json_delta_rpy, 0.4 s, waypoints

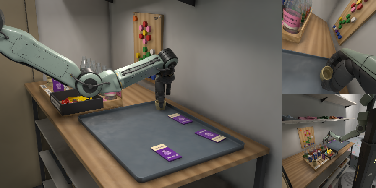R 654 393 42, 0 0 -100, -8 100 0, 46, tips 19 22 149, 31 87 150, 8 87 150, -13 48 79. Base. Camera 684 -979 523, -9 95 -31, 100 9 0

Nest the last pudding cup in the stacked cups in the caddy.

{"arm": {"position": {"x": -1.9, "y": 0.9, "z": 18.9}, "rotation": {"roll": 0.0, "pitch": -0.5, "yaw": 0.0}, "grip": 0.26, "thumb": {"thumb_x": 1.1, "thumb_y": 11.0, "thumb_z": -1.7}, "index": {"index_x": -0.8, "index_y": -6.0, "index_z": -1.0}, "middle": {"middle_x": 0.0, "middle_y": -6.1, "middle_z": -1.1}, "ring": {"ring_x": 0.0, "ring_y": 0.0, "ring_z": -6.0}}, "base": {"forward": -0.1, "left": 0.0, "turn_left": 0.0}}
